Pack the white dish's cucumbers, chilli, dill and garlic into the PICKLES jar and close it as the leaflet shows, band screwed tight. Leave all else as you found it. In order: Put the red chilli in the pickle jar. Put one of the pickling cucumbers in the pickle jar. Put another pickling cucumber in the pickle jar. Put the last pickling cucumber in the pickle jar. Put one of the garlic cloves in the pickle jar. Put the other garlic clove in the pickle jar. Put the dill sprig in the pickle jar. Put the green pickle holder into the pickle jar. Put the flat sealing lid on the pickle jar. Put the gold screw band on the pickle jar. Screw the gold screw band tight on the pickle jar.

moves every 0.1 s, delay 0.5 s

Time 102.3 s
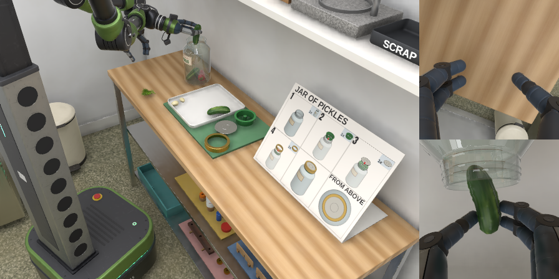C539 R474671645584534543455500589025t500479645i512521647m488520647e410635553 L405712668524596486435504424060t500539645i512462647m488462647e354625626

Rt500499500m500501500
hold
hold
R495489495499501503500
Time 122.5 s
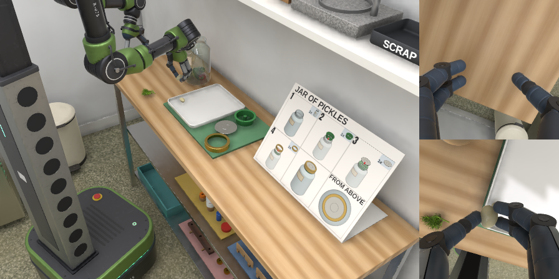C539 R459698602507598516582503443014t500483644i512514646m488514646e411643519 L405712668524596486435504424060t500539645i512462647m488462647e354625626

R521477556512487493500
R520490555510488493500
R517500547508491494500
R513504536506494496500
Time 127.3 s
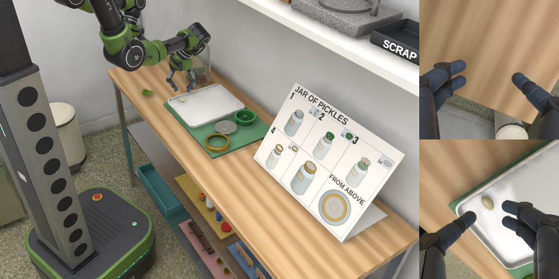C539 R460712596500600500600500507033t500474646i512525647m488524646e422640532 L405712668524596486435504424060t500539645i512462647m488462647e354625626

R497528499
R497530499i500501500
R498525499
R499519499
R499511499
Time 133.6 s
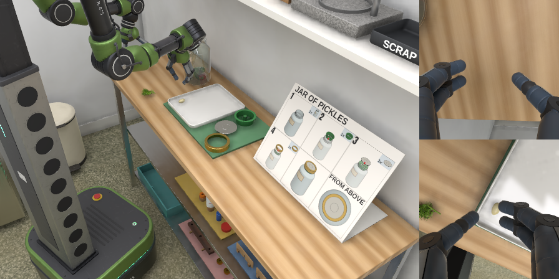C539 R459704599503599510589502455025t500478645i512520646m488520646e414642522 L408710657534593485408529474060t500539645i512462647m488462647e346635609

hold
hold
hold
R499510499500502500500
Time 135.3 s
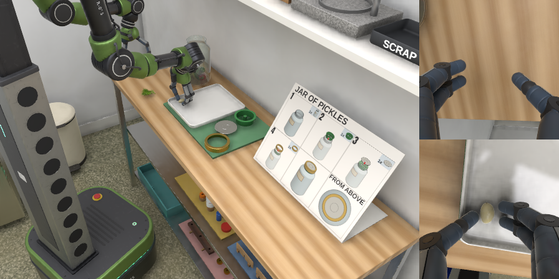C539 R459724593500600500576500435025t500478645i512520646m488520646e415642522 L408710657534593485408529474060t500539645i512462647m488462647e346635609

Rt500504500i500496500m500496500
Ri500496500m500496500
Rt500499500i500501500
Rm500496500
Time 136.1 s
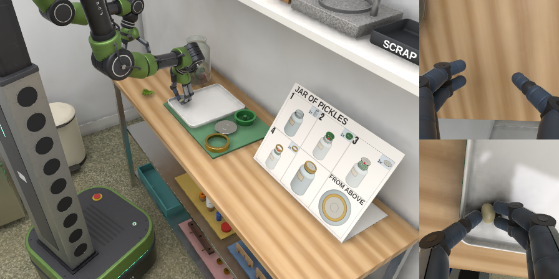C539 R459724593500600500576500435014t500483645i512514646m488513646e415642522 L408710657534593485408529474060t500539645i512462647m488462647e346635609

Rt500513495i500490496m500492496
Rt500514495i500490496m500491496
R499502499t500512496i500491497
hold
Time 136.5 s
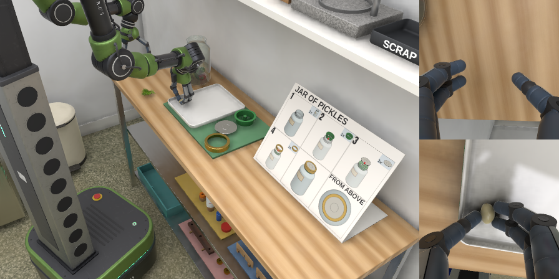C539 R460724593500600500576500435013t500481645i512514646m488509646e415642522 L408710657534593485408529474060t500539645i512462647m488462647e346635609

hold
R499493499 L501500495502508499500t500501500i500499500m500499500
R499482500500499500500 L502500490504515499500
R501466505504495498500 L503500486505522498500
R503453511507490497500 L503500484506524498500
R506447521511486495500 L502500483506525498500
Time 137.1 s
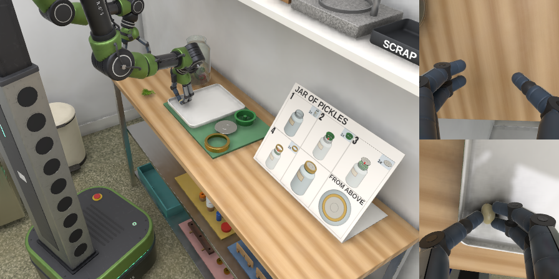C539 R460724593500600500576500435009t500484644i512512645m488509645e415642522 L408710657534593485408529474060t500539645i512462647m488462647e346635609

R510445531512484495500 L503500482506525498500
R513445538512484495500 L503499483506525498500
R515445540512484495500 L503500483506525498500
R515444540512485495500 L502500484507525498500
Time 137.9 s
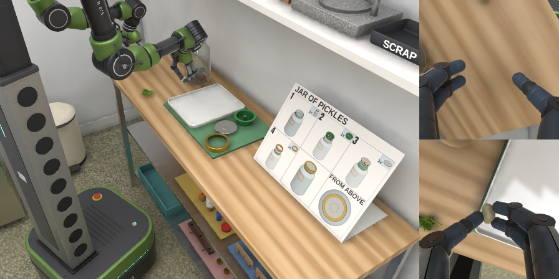C539 R463701603505599515587503450009t500485644i512513646m488509645e415642523 L410710649530594481407533518061t500540645i512461647m488461647e344638603

R513460549514482494500 L501501484506525498500
R513476552513483495500 L501501483507525498500
R513489552511485496500i500490496m500491496 L501501483507525498500
R511500544509489497500 L501501482507525499500
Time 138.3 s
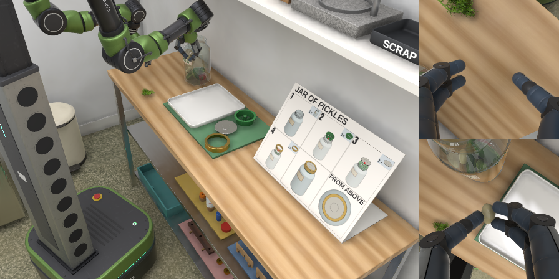C539 R468683616506596529594504466009t500485644i512513646m488509645e421640530 L411710644526595480416532545061t500540645i512461647m488461647e341639598

R509504534506492498500 L501501483506525499500
R505504521 L501501483506525499500
R502502510502498499500 L502501482506525499500
L502500482507525499500
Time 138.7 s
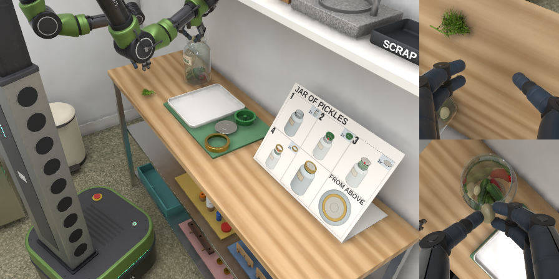C539 R472672632505590543599502485009t500485644i512513646m488509645e429637539 L411710639522595480433530568061t500540645i512461647m488461647e338640594

L503500482507525499500
L504500482506525499500
L504500482506525499500
L505500482506525500500
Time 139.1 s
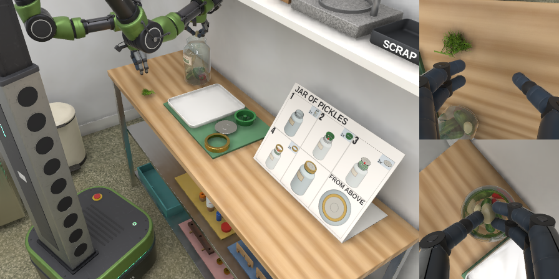C539 R475673642502587549600500494009t500485644i512513646m488509645e435632548 L412711634518597481454525585061t500540645i512461647m488461647e334642590

R499499500 L505499482506525500500
L506499482506525500500
L506499482506525500500
L506500483506525501500
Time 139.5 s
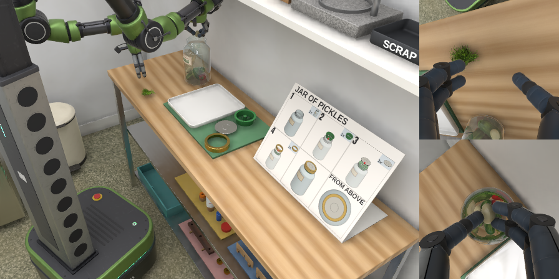C539 R475673643503587550600500494009t500485644i512513646m488509645e435632548 L413711628513598484479519596061t500540645i512461647m488461647e331642587

L506500483506525501500
L506501484506525501500
L507502485506525501500
L506504487506525501500
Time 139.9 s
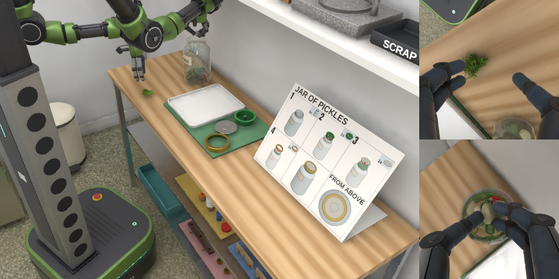C539 R475673643503587550600500494009t500485644i512513646m488509645e435632548 L415711623509599487506512599061t500540645i512461647m488461647e328643585

L506505489506525501500
L504508491505525502500
L503509493505524502500
L501507496504517501500
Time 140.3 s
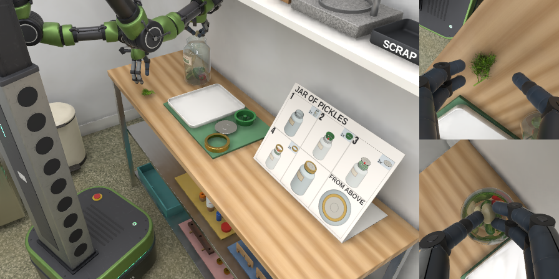C539 R475673643503587550600500494009t500485644i512513646m488509645e435632548 L417712618504600492532506594061t500540645i512461647m488461647e326643584

L500504498
hold
hold
hold
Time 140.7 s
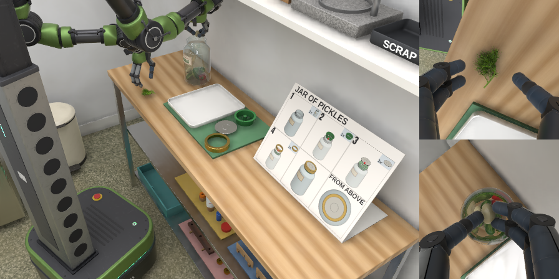C539 R475673643503587550600500494009t500485644i512513646m488509645e435632548 L419713615501600498557502582061t500540645i512461647m488461647e325643584

hold
hold
L499500500
hold
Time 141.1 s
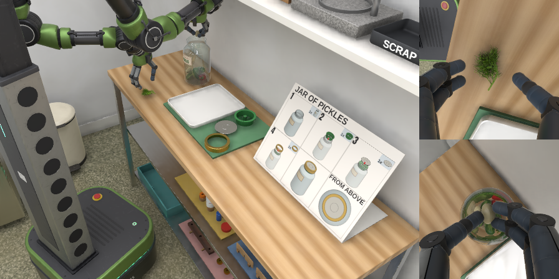C539 R475673643503587550600500494009t500485644i512513646m488509645e435632548 L419715614500600500566500575061t500540645i512461647m488461647e324643583

hold
R499503499
R499506499t500508497i500492497m500493498
R499507499t500503499i500497499m500498499
Rt500499500i500501500m500501500
Rt500498500i500502500m500502500
Rt500497500i500504500m500503500
Rt500496500i500505500m500504500
Rt500495501i500507501m500511501
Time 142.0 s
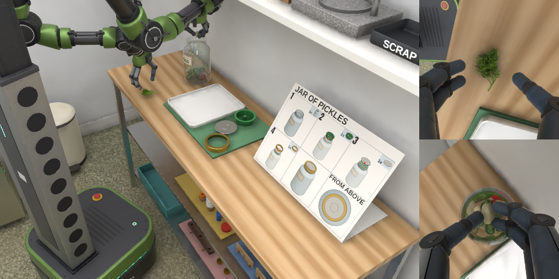C539 R475674643503587550600500494009t500485644i512513646m488509646e435632548 L419715614500600500566500575061t500540645i512461647m488461647e324643583

Rt500496501i500506501
Rt500497501m500508501
Ri500503500m500504500
Rt500498500
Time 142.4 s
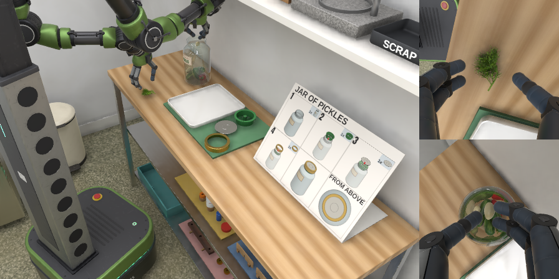C539 R475675643503587550600500494014t500482644i512515646m488511646e435632548 L419715614500600500566500575061t500540645i512461647m488461647e324643583

hold
Rt500499500m500501500
hold
hold
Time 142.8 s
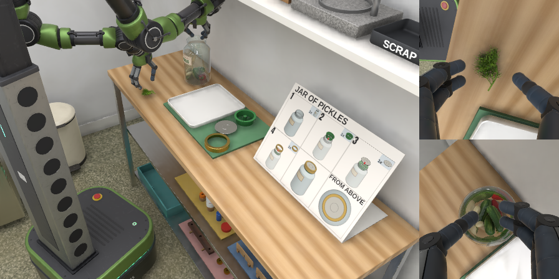C539 R475675643503587550600500494027t500477645i512521647m488521647e435632548 L419715614500600500566500575061t500540645i512461647m488461647e324643583

hold
hold
hold
hold
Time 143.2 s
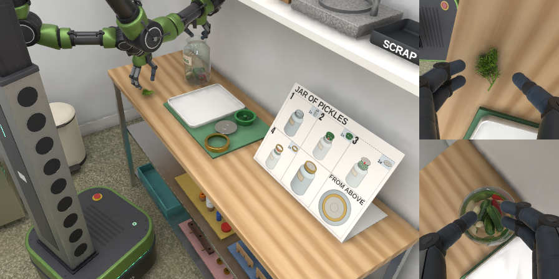C539 R475675643503587550600500494029t500476645i512523646m488523647e435632548 L419715614500600500566500575061t500540645i512461647m488461647e324643583

hold
R500491497501498498500 L500507498500494500500t500499500i500501500m500501500
R501485494502495495500t500504500i500496500m500496500 L501514496500488500500
R505483488503491490500i500495500m500495500 L501523496500487500500
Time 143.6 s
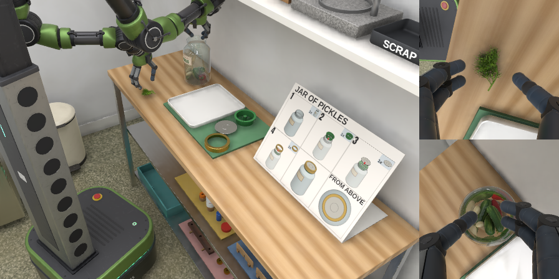C539 R475675643503587550600500494030t500476645i512523646m488523647e435632548 L419715614500600500566500575061t500540645i512461647m488461647e324643583

R510487481504487486500t500504500 L501528497500490500500
R517494474504484483500t500501500i500499500m500499500 L500527498
R523499469504482482500t500504499i500498499m500497499 L500522499t500496500i500504500m500504500
R527506464503482482500t500502500i500498500m500498500 L499513499t500488500i500512500m500512500
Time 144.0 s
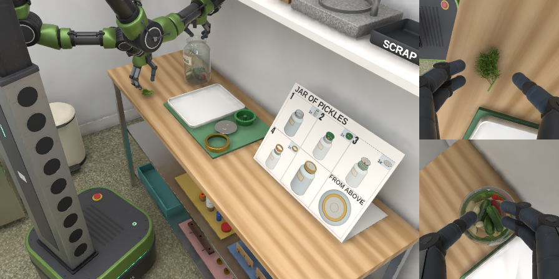C539 R475674643503586550600499495030t500476645i512523646m488523647e435632548 L419716614500600500564500577061t500540645i512461647m488461647e325643584

R529512461501481482500 L499507499t500488500i500512500m500512500
R530517459499481482500t500504499i500496499m500496499 Lt500488500i500512500m500512500
R531521458498480482500t500501500i500499500m500499500 Lt500488500i500512500m500512500
R530526458495480484500t500504499i500498499m500497499 Lt500497499i500503499m500504499
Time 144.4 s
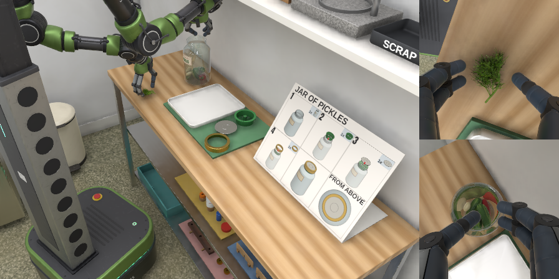C539 R479670637508583555598484508021t500480645i512519646m488519647e434633545 L420724613500600500555500583060t500539645i512462647m488462647e328642584

R530529458493479485500t500499501i500501501m500501501 Lt500493498i500506498m500506498
R528532457491479486500 Lt500491497i500508498m500508498
R526533456490479488500
R524533455488479489500m500501500 L499499500
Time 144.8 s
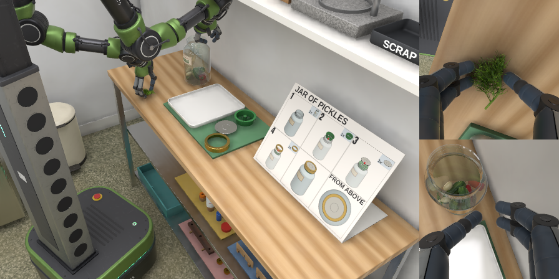C539 R489674625513580559590466527015t500483645i512516646m488516646e434635540 L420727613500600500555500584035t500526645i512474647m488474647e330642584

R523532455486479491500t500499500 Lt500497499i500504499m500504499
R522530454485479492500 Lt500497500i500503500m500503500
R521529453484480494500 Lt500498500
R521528452484480495500 Lt500499500m500501500
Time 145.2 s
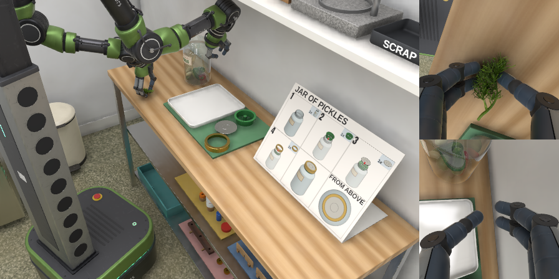C539 R499684612513581557574454549015t500483645i512516647m488516647e436635537 L420727613500600500555500584018t500517644i512482645m488482645e330642584

R521526451483480496500 Lt500501501
R521524450483480496500 Li500500501m500499501
R520521450483480497500 Lt500503502i500499501m500498501
R520519451483480498500
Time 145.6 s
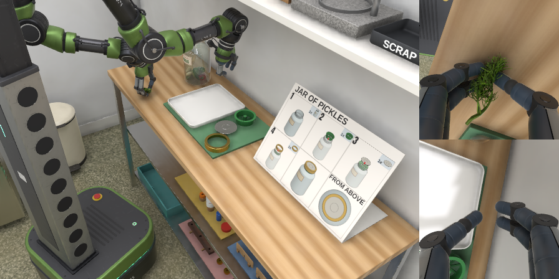C539 R506694598509588548556456570017t500482645i512516647m488516646e439635536 L420727613500600500555500584009t500513643i512486645m488487645e330642584

R519518453482480498500
R518518457482480498500
R516518462483479498500 Li500499500
R512518471484479499500
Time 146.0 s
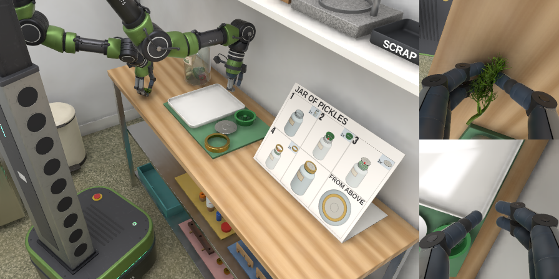C539 R513702585504594535539466585017t500482645i512516647m488516646e443633536 L420727613500600500555500584009t500513643i512487645m488487645e330642584

R509516480486481499500
R504511489489486499500
Lt500501500
hold
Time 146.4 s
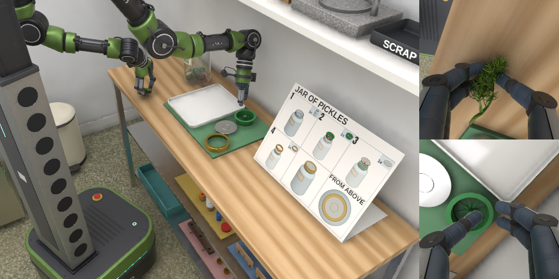C539 R520709568500599516516484597017t500482645i512516647m488516646e448631536 L420727613500600500555500584012t500515645i512486646m488486646e330642584

R499500499 Lm500499501
hold
hold
L499489500
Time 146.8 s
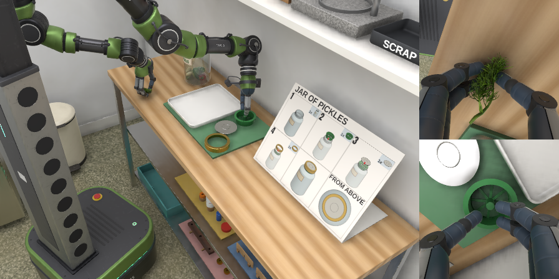C539 R523714561499600501497499600017t500482645i512516647m488516646e452628539 L420727613500600500555500584012t500515645i512485646m488486646e330642584

L499477502499501499500
L501463511497505497500
L503454522495511496500
L507449536496513496500
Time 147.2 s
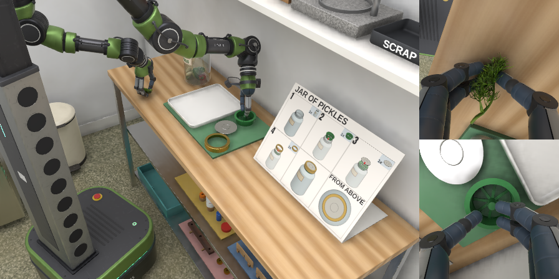C539 R523715561500600500495500600017t500482645i512516647m488516646e452628539 L420727613500600500555500584013t500516645i512485646m488485646e330642584

L511448547499513498500
L515448554503512501500
L518450556507510504500
L522451556511510506500
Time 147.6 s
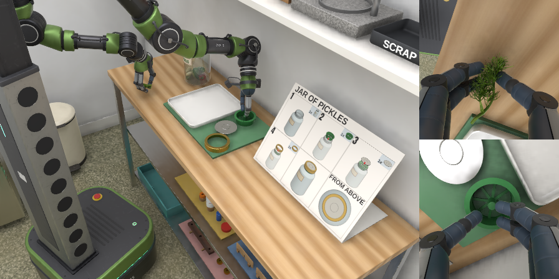C539 R523715561500600500495500600017t500482645i512516647m488516646e452628539 L420720615501600499557500582014t500516645i512485646m488485647e328643584

L524451554514510507500
L527452549518510508500
L529454543521509508500
L530459535523509508500
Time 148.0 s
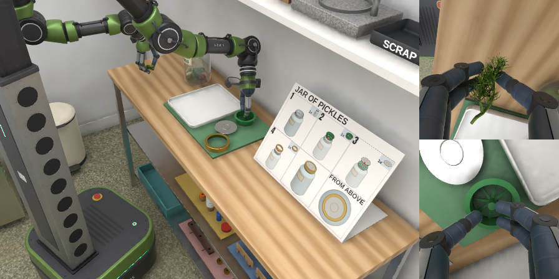C539 R523715561500600500495500600017t500482645i512516647m488516646e452628539 L424704629502600497568501573014t500516645i512485646m488485647e329642586

L530463527524509508500
L529467518524509508500
L528471511524508508500
L527474505525508508500
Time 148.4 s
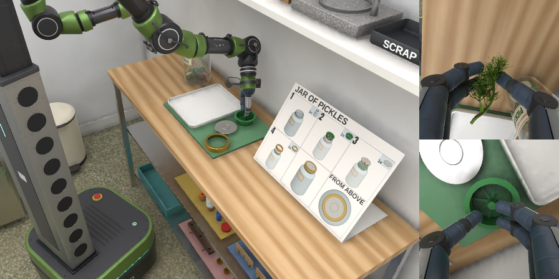C539 R523715561500600500495500600017t500482645i512516647m488516646e452628539 L431689646495599512576496565014t500516645i512485646m488485647e340640592

L526477500525508508500
L525480495525508508500
L525481491525507508500
L524484488525507508500
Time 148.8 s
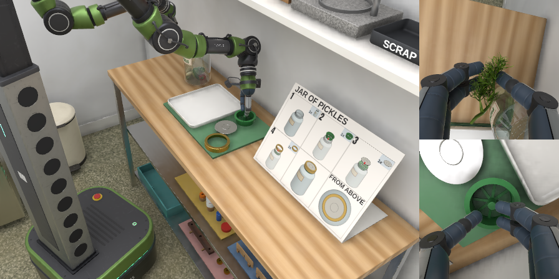C539 R523715561500600500495500600017t500482645i512516647m488516646e452628539 L441678655488592537582488556014t500516645i512485646m488485647e351637594

L524485485525508507500
L523487483524508508500
L522487482524509508500
L520489482523510508500
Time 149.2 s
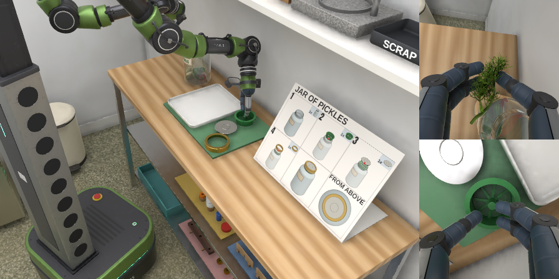C539 R523715561500600500495500600017t500482645i512516647m488516646e452628539 L448671656485580558587483546014t500516645i512485646m488485647e358634593

L519490482523511508500
L517492483522512509500
L516494485522513509500
L514495489521515509500
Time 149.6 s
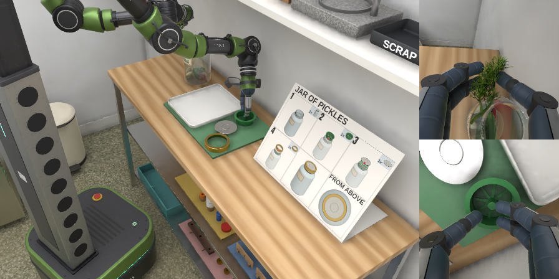C539 R523715561500600500495500600017t500482645i512516647m488516646e452628539 L457666652484557581593481532014t500516645i512485646m488485647e363632589

L512496492519517508500
L510498496517519507500
L508500499516520507500
L506501502516521506500
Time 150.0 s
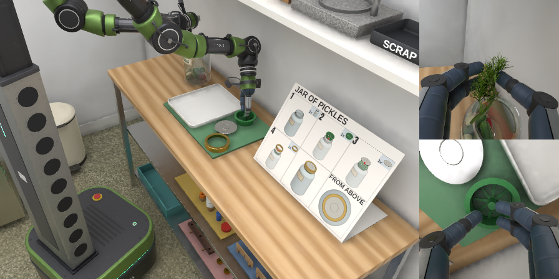C539 R523715561500600500495500600017t500482645i512516647m488516646e452628539 L464662647489534593597484517014t500516645i512485646m488485647e367630586

L505502503514521505500
L503502503510516504500
hold
hold
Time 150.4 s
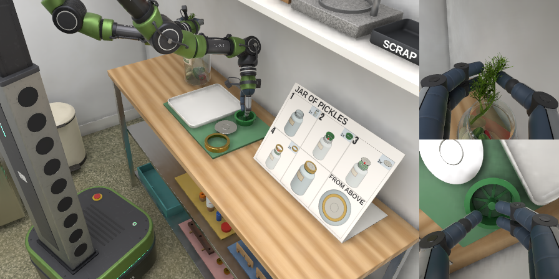C539 R523715561500600500495500600017t500482645i512516647m488516646e452628539 L469661645505514599600492496014t500516645i512485646m488485647e365631585

hold
hold
hold
hold
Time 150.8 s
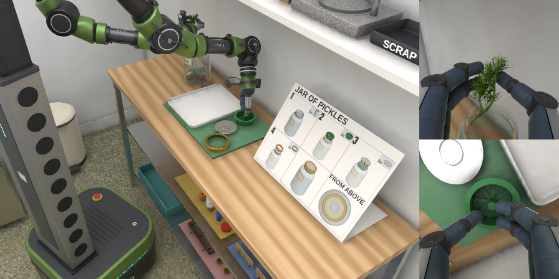C539 R523715561500600500495500600017t500482645i512516647m488516646e452628539 L471661646524501597597499476014t500516645i512485646m488485647e359635587

hold
L497498500
hold
hold
hold
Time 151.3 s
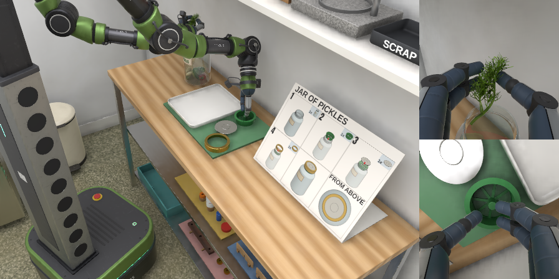C539 R523715561500600500495500600017t500482645i512516647m488516646e452628539 L471661646526500596596500474014t500516645i512485646m488485647e357635587

L498510500
L498521500
L499530500
L499533500
L499529500
L499523500
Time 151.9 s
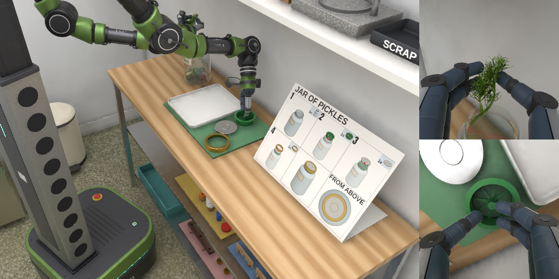C539 R523715561500600500495500600017t500482645i512516647m488516646e452628539 L471661646526500596596500474014t500516645i512485646m488485647e357635587

L498514499t500504501i500496501m500496500
Lt500511501i500489501m500489500
Lt500515500i500485500m500485500
Li500487500
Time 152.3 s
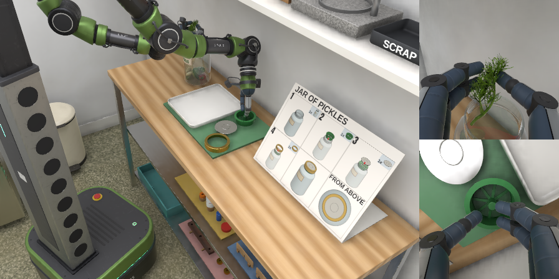C539 R523715561500600500495500600017t500482645i512516647m488516646e452628539 L471669646526500597597500474014t500516645i512485646m488485647e361634587

L499499500t500507500
Lt500503500
hold
hold
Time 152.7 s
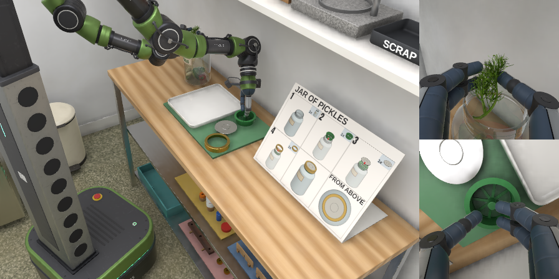C539 R523715561500600500495500600017t500482645i512516647m488516646e452628539 L471675646526500596596500474021t500520645i512482647m488482647e365631588

hold
hold
hold
hold
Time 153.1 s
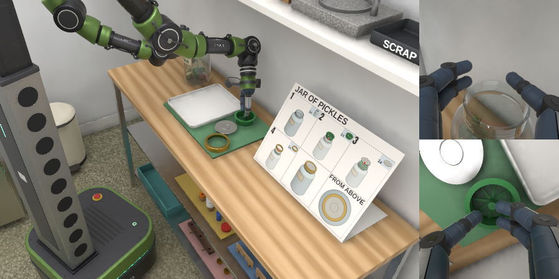C539 R523715561500600500495500600017t500482645i512516647m488516646e452628539 L471675646526500596596500474044t500531645i512469647m488470647e365631588

hold
hold
hold
hold
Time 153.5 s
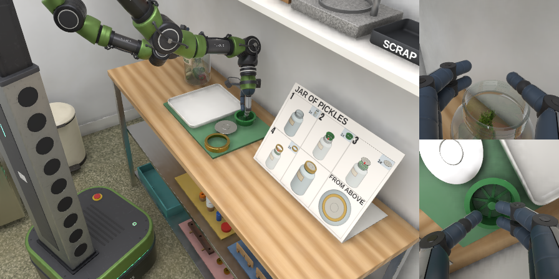C539 R523715561500600500495500600017t500482645i512516647m488516646e452628539 L471675646526500596596500474045t500532645i512469647m488470647e365631588

hold
hold
hold
hold
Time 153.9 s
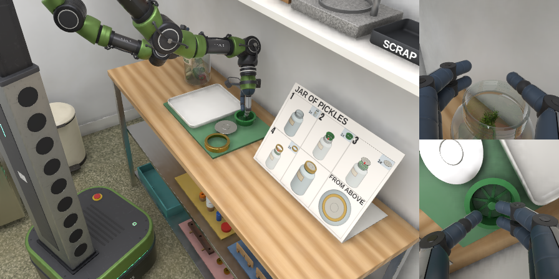C539 R523715561500600500495500600017t500482645i512516647m488516646e452628539 L471675646526500596596500474045t500532645i512469647m488469647e365631588

hold
hold
hold
hold
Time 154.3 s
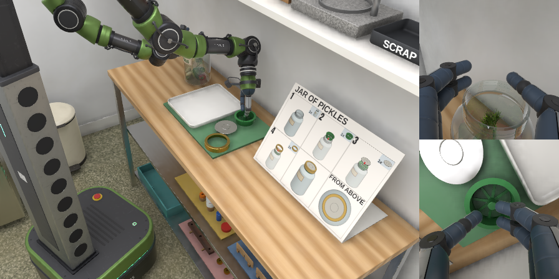C539 R523715561500600500495500600017t500482645i512516647m488516646e452628539 L471675646526500596596500474045t500532645i512469647m488469647e365631588

hold
hold
R497508500 L497493496499498498500
R496517501 L496487493497495496500t500504500i500496500m500496500
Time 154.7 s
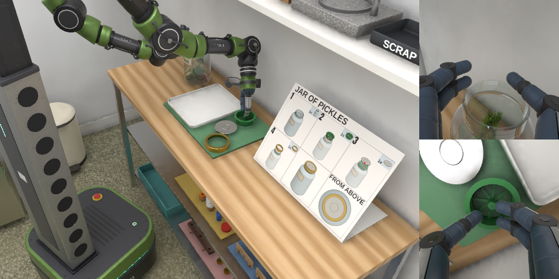C539 R523715561500600500495500600017t500482645i512516647m488516646e452628539 L471675646526500596596500474045t500532645i512469647m488469647e365631588

R496521501 L494484492494491492500t500513500i500488500m500487500
R498518501t500504500i500496500m500496500 L493485496491487488500t500520500i500480500m500479500
Rt500505500i500495500m500495500 L491488501488485486500t500526500i500474500m500474500
R499505500i500495500 L490490505487485484500t500526500i500472500m500472500
